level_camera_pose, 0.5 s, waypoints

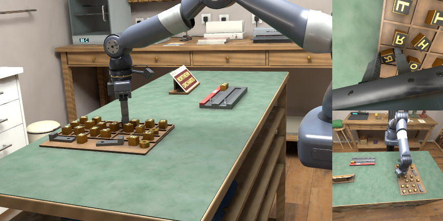R -146 353 1230, 1 100 -1, 11 -1 -99, 30. Base. Camera 1243, -2 26 96, 100 6 0
R464588557501600499511499401030 B500500500

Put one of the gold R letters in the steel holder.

R464588557501600499511499401000
